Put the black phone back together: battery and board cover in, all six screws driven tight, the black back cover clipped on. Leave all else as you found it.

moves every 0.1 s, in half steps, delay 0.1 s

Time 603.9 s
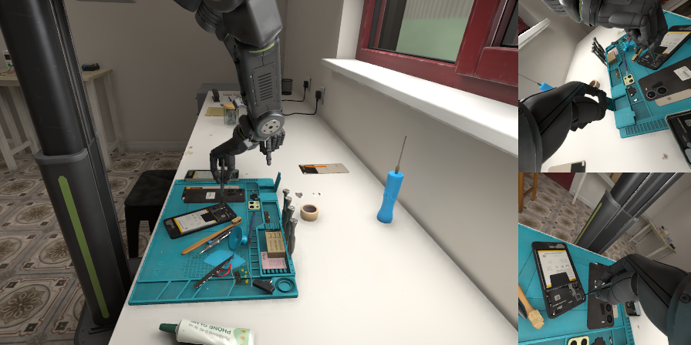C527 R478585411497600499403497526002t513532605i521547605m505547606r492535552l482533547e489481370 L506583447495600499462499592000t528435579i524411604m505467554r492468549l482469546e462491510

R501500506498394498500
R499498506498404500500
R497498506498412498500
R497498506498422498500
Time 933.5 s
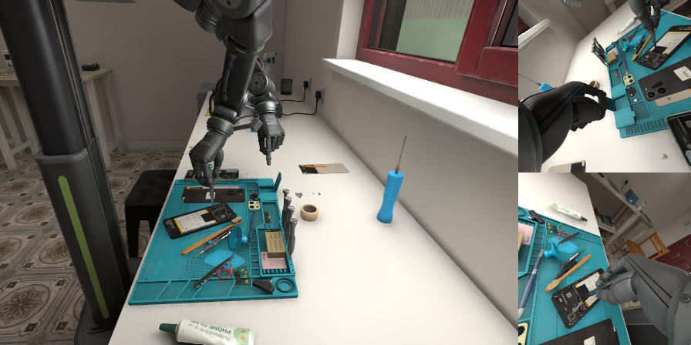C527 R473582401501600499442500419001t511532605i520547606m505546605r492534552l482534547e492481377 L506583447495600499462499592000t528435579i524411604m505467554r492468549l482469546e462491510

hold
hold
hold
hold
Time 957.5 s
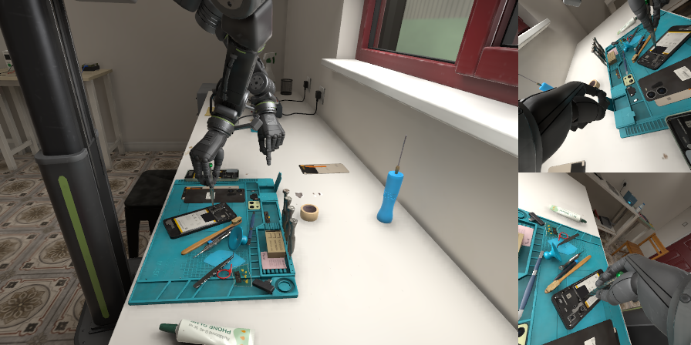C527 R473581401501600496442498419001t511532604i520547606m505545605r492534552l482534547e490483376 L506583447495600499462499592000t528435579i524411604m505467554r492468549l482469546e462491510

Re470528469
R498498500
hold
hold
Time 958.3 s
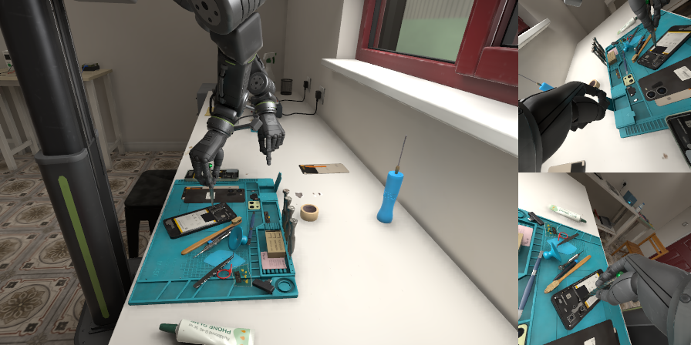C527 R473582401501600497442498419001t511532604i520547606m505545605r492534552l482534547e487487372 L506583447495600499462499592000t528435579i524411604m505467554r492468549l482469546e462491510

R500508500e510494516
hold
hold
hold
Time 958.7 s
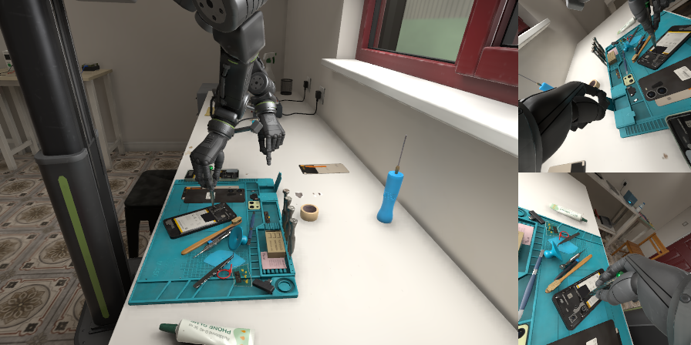C527 R473583401501600497442498419001t511532604i520547606m505545605r492534552l482534547e488486374 L506583447495600499462499592000t528435579i524411604m505467554r492468549l482469546e462491510

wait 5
R498500502
R498502502e508496511
Re510494516
R498502502
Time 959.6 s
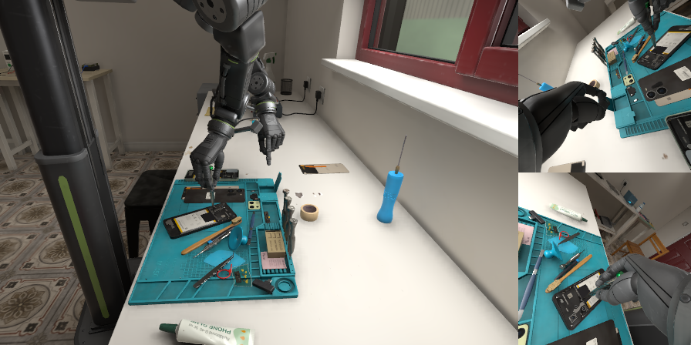C527 R473583401501600497442498419001t511532604i520547606m505545605r492534552l482534547e489486375 L505583446495600499462499592000t528435579i524411604m505467554r492468549l482469546e462491510

R496502499500508500500
R498502500500516498500
R498502500500530498500
R498502500498542500500e496498487
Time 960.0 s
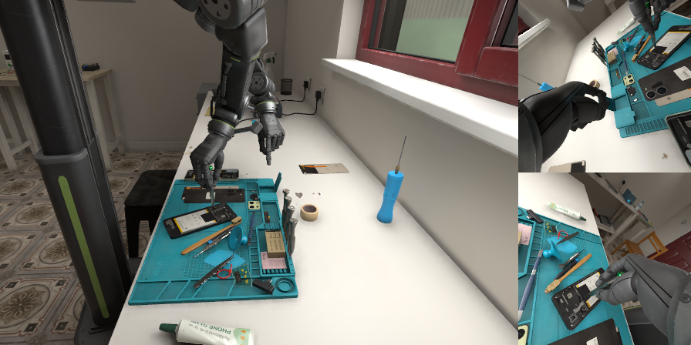C527 R473583401501600497438498422001t511532604i520547606m505545605r492534552l482534547e489485374 L505583447495600499462499592000t528435579i524411604m505467554r492468549l482469546e462491510

R498502500500556500500
R498502502500568500500
R498502502500580500500
R498502502500588500500
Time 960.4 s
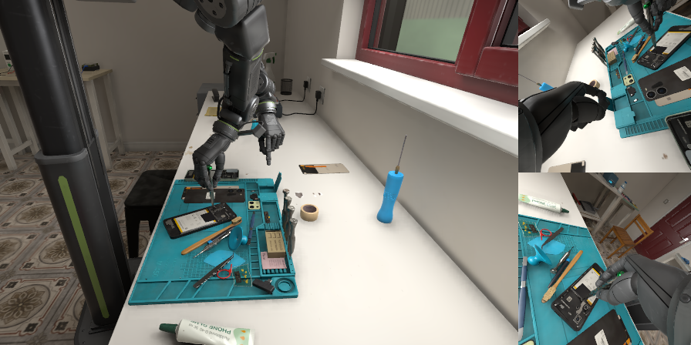C527 R473583401500600496417498444001t511533604i520547605m505545605r492534552l482534547e487485370 L505583447495600499462499592000t528435579i524411604m505467554r492468549l482469546e462491510

R498502500500590500500
R498500500500590500500
R500500500500588500500
R500500500500586500500
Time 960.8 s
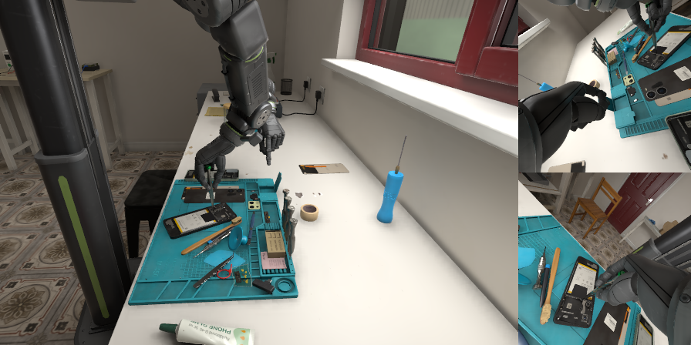C527 R473583401498600496401498489001t511533604i520547605m505545605r492534552l482534547e482484362 L505583447495600499462499592000t528435579i524411604m505467554r492468549l482469546e462491510

R500500500500584500500
R498500500500582500500
R498502500500580500500
R498500502500580498500
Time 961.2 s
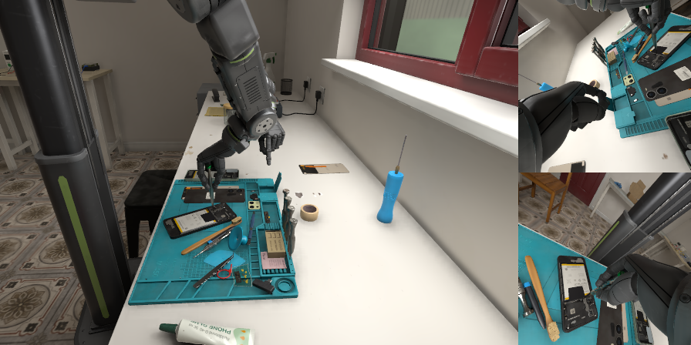C527 R473583401497600497406498534001t511533604i520547605m505545605r492534552l482534547e477483355 L505583447495600499462499592000t528435579i524411604m505467554r492468549l482469546e462491510

R498500502500578500500
R498500500500578500500
R500500500500578500500
R498500498500576498500
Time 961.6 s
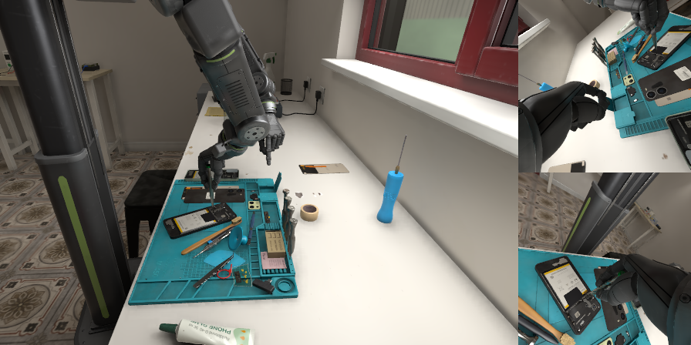C527 R473583401496600498429498570001t511533604i520547606m505545605r492534552l482534547e471481348 L505583447495600499462499592000t528435579i524411604m505467554r492468549l482469546e462491510

R498500500500576498500
R498500500500574500500
R498500500500574500500
R500500500500574500500
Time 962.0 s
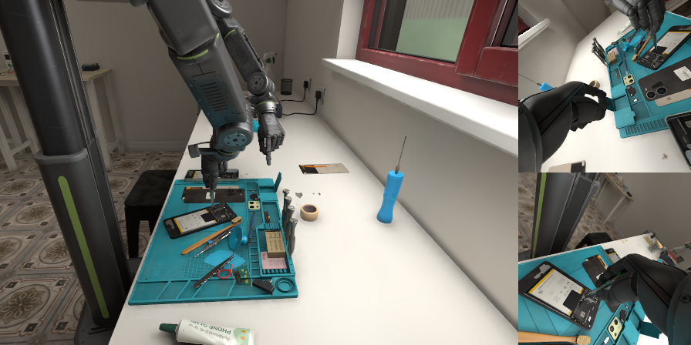C527 R473583401496600500463498593001t511532604i520547606m505545605r492534552l482534547e466479343 L505583447495600499462499592000t528435579i524411604m505467554r492468549l482469546e462491510

R498500500500572498500
R498500500500570498500
R496500499500568500500
R498500500500566500500
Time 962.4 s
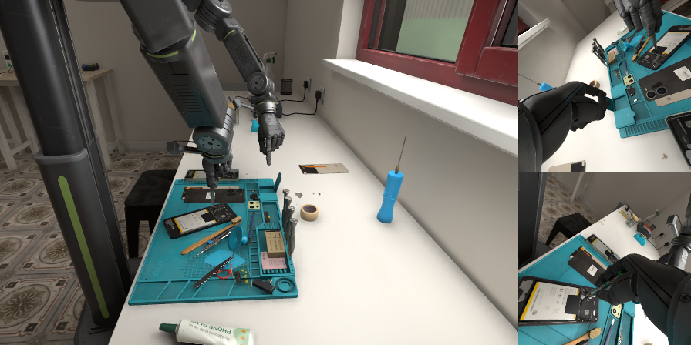C527 R473583402496600502501498600001t511532604i520547606m505545605r492534552l482534547e461478339 L505583447495600499462499592000t528435579i524411604m505467554r492468549l482469546e462491510

R498500500500564500500
R498500500500562500500
R498500500500562498500
R498500500500562498500
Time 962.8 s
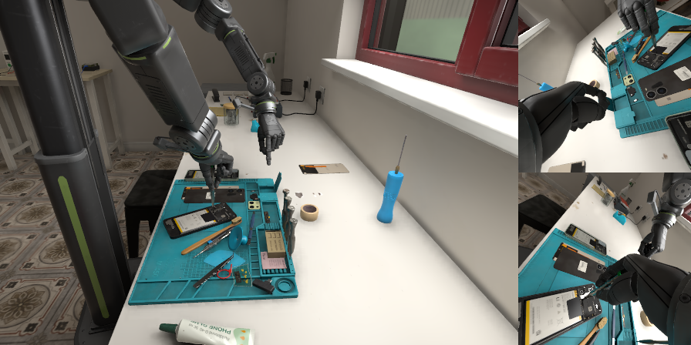C527 R473583402497600503536498593001t511532604i520547606m505545605r492534552l482534547e455480337 L505583447495600499462499592000t528435579i524411604m505467554r492468549l482469546e462491510

R498500500500562500500
R498500500500562500500
R498500500500562500500
R496500501498562500500
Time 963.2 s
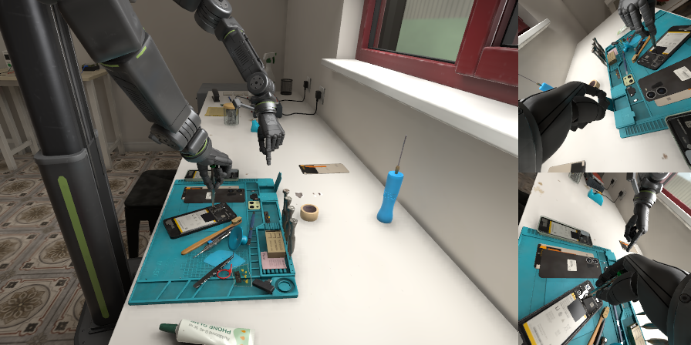C527 R473583401498600504565498576001t511532604i520547606m505545605r492534552l482534547e450482336 L505583447495600499462499592000t528435579i524411604m505467554r492468549l482469546e462491510

R496500501498562500500
R496500501498562500500
R498500500500562498500
R498500500500562498500
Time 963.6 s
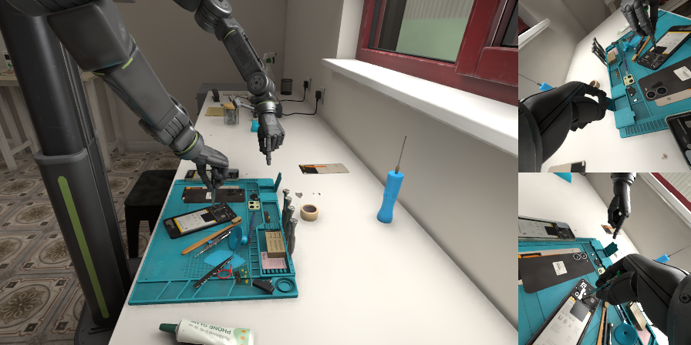C527 R473583401499600504587499550001t511532604i520547606m505545605r492534552l482534547e446486337 L505583447495600499462499592000t528435579i524411604m505467554r492468549l482469546e462491510

R498502500500560500500
R498502502500556500500
R498500502498546500500
R496500501498534500500
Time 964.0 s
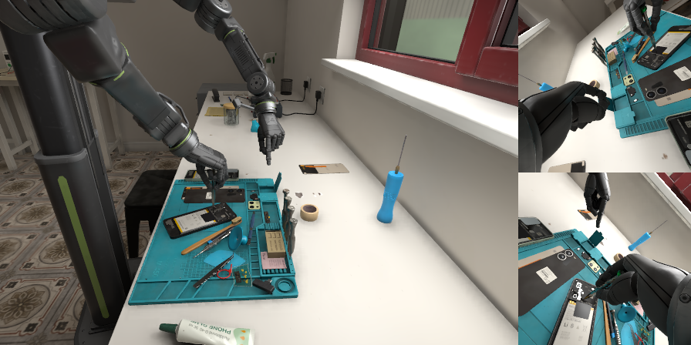C527 R473583401501600504598498519001t511532604i520547606m505545605r492534552l482534547e443490339 L505583447495600499462499592000t528435579i524411604m505467554r492468549l482469546e462491510

R498500500498520500500
hold
hold
hold
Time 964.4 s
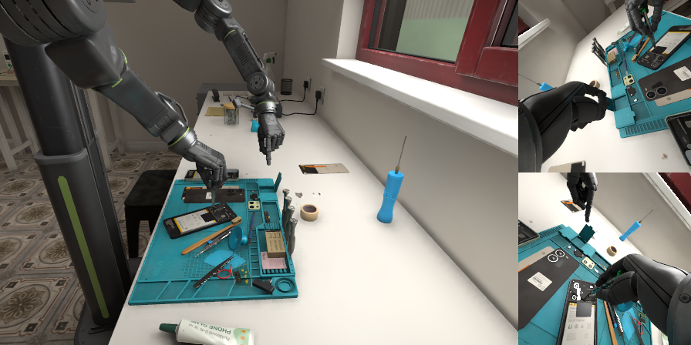C527 R473583401501600504600498508001t511532604i520547606m505545605r492534552l482534547e442492340 L505583447495600499462499592000t528435579i524411604m505467554r492468549l482469546e462491510

hold
hold
hold
hold
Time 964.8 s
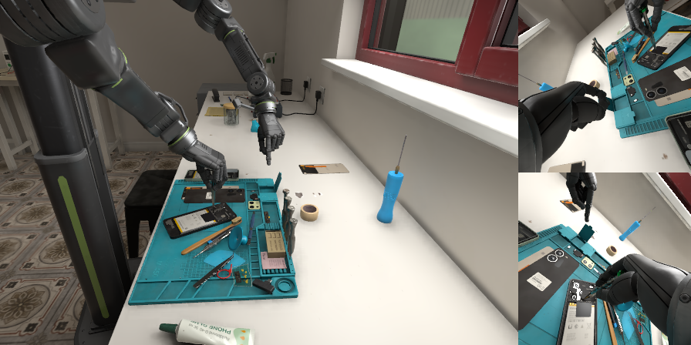C527 R473583401502600503600498508001t511532604i520547606m505545605r492534552l482534547e442492340 L505583447495600499462499592000t528435579i524411604m505467554r492468549l482469546e462491510

hold
hold
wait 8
R498498502
R498494502
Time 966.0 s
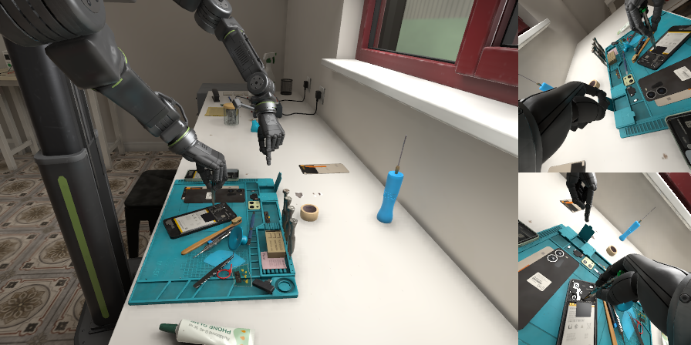C527 R473583401502600503600498508001t511532604i520547606m505545605r492534552l482534547e442492340 L505583447495600499462499592000t528435579i524411604m505467554r492468549l482469546e462491510

R498488502e509494497
R498486502500498500500
R496488501500482500500
R496492501500464500500
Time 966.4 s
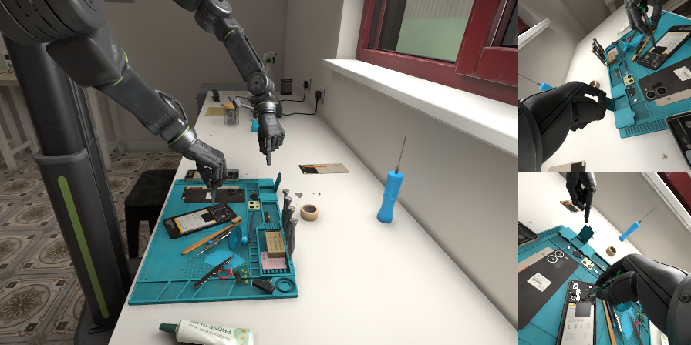C527 R473582401501600503600498508001t511532604i520547606m505545605r492534552l482534547e443491339 L505583447495600499462499592000t528435579i524411604m505467554r492468549l482469546e462491510

R496496499500448500500
R498498500502438498500
R498498500502430500500
R498498502502422500500
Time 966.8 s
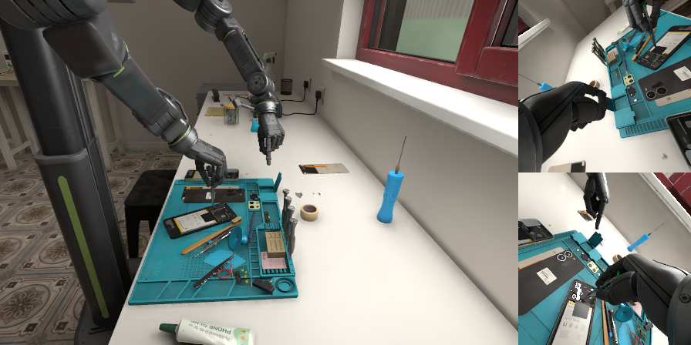C527 R473581401501600504593498536001t511532604i520547606m505545605r492534552l482534547e446485337 L505583447495600499462499592000t528435579i524411604m505467554r492468549l482469546e462491510

R498498500500414500500
R498498500500406500500
R496498499500394500500
R498498502502384500500
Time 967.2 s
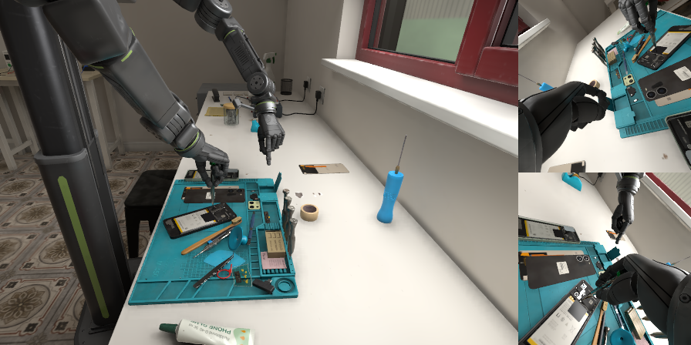C527 R473582401499600504566498575001t511532604i520547606m505545605r492534552l482534547e450480335 L505583447495600499462499592000t528435579i524411604m505467554r492468549l482469546e462491510

R498498502502376500500
R500498500502368500500e595480539
R502498498500362502500
R501500494498356502500
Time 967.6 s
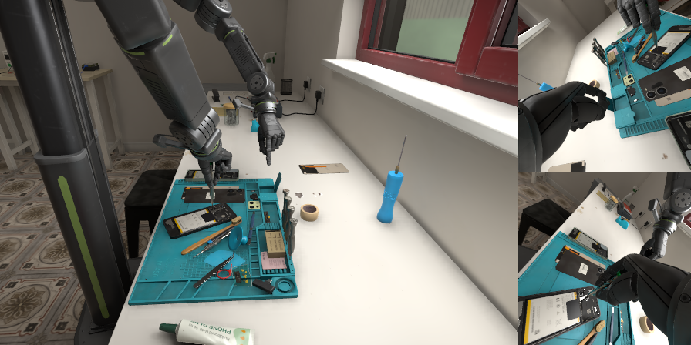C527 R473581402497600504504496600001t511532604i520547606m505545605r492534552l482534547e464477340 L505583447495600499462499592000t528435579i524411604m505467554r492468549l482469546e462491510

R501500494496352501500
R501498496498352502500
R502498500498354502500
R502498500498358500500
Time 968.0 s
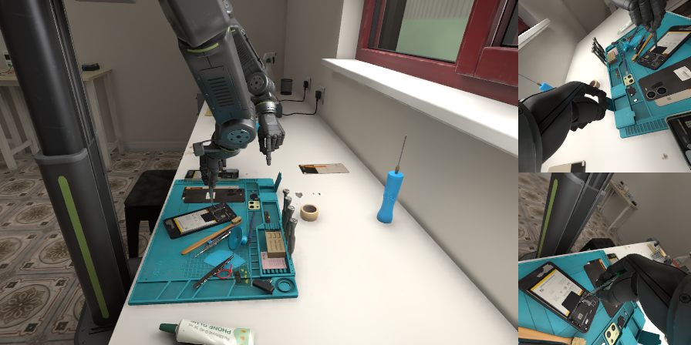C527 R472582401495600500430497572001t511532604i520547606m505545605r492534552l482534547e476479350 L505583446495600499462499592000t528435579i524411604m505467554r492468549l482469546e462491510

R502498502498364500500
R499498504498370500500
R499498504496378499500e553508587
R499498504498388500500
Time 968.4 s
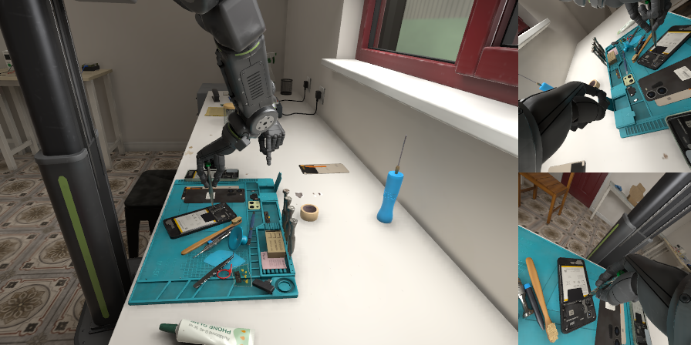C527 R473582401497600496400497505001t511532604i520547606m505545605r492534552l482534547e485481363 L506583447495600499462499592000t528435579i524411604m505467554r492468549l482469546e462491510

R499498504498398500500
R497500504498408500500
R497500506498418500500
R497500504498426498500
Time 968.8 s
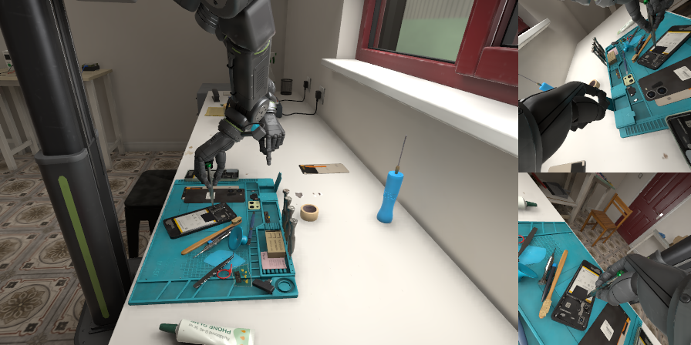C527 R473582401499600494413497451001t511532604i520547606m505545605r492534552l482534547e490482373 L506583447495600499462499592000t528435579i524411604m505467554r492468549l482469546e462491510

R497498504500432500500
R497498504500440500500
R498498502500460500500
hold
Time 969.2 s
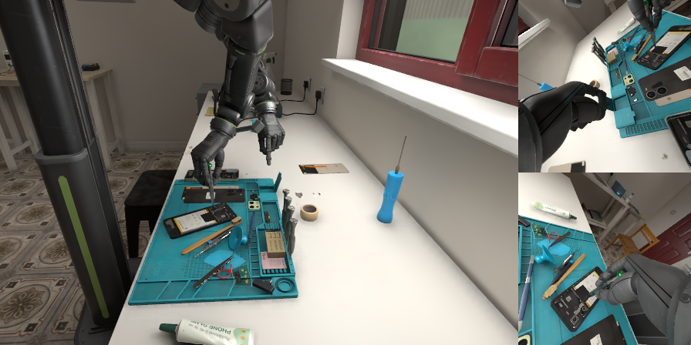C527 R473582401502600494437497422001t511532604i520547606m505545605r492534552l482534547e492482379 L506583447495600499462499592000t528435579i524411604m505467554r492468549l482469546e462491510

hold
hold
hold
hold
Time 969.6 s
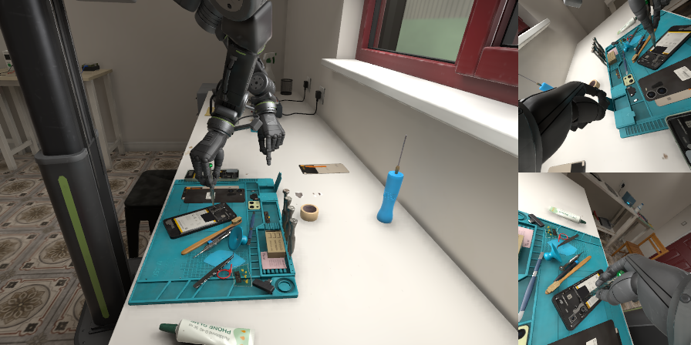C527 R473582401502600495441497419001t511532604i520547606m505545605r492534552l482534547e492482379 L506583447495600499462499592000t528435579i524411604m505467554r492468549l482469546e462491510

hold
R496502501
R496506501
R496508499500498500500
R496508499
hold
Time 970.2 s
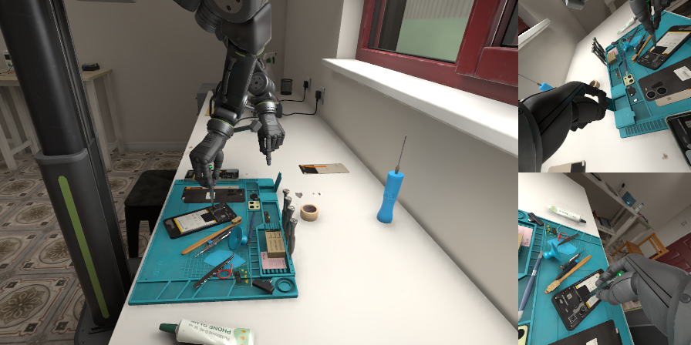C527 R473583401502600495442497419001t511532604i520547606m505545605r492534552l482534547e492483379 L506583447495600499462499592000t528435579i524411604m505467554r492468549l482469546e462491510

R498502502
hold
hold
hold
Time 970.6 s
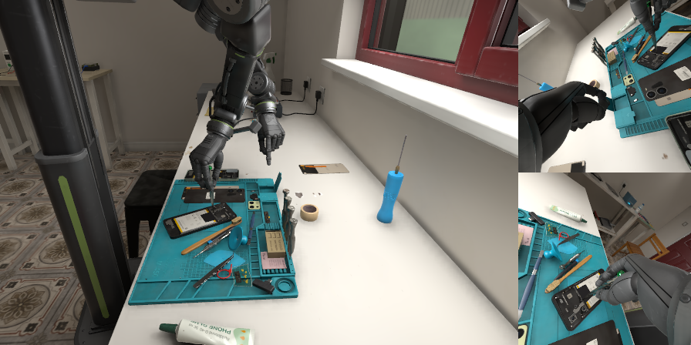C527 R473583401502600495442497419001t511532604i520547606m505545605r492534552l482534547e492483380 L505583447495600499462499592000t528435579i524411604m505467554r492468549l482469546e462491510

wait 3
R498502502
hold
R498502502500502500500
R498502502500508500500
R498502500500518500500
R498502500500530500500
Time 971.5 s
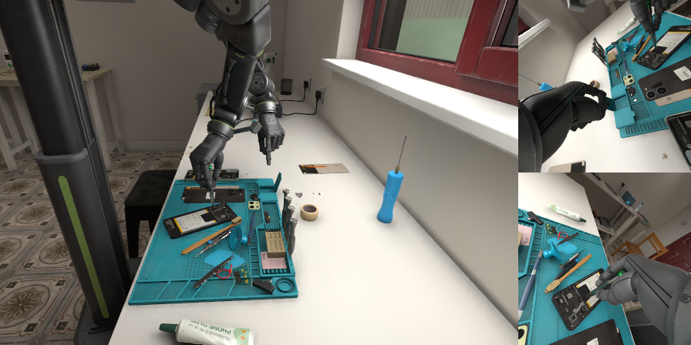C527 R473583401502600494439497421001t511533604i520547606m505545605r492534552l482534547e491484379 L505583447495600499462499592000t528435579i524411604m505467554r492468549l482469546e462491510

R498502502500544500500
R498502502500560500500
R500502502500576498500e488498464
R500502500500586498500
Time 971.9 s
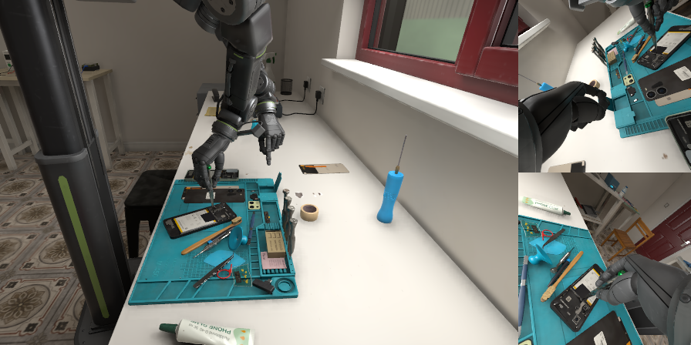C527 R472584401500600494419497442001t511533604i520547606m505545605r492534552l482534547e490484375 L505583447495600499462499592000t528435579i524411604m505467554r492468549l482469546e462491510

R500500500500594500500
R500500500500596500500
R500500500500596500500
R500500500500594500500
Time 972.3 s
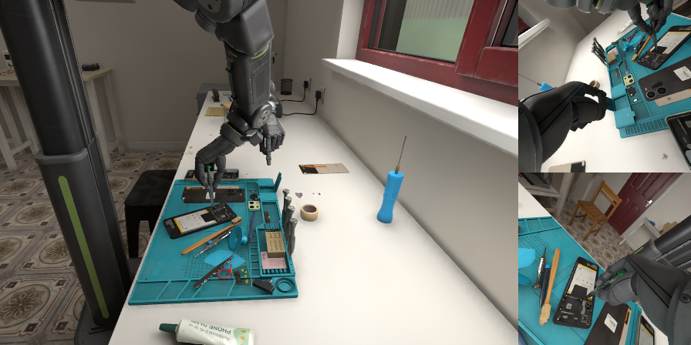C527 R473584401497600494401497489001t511533604i520547606m505545605r492534552l482534547e486483366 L505583447495600499462499592000t528435579i524411604m505467554r492468549l482469546e462491510

R500500500500592500500
R500500500500588500500
R502500500500586500500
R500500500500584500500
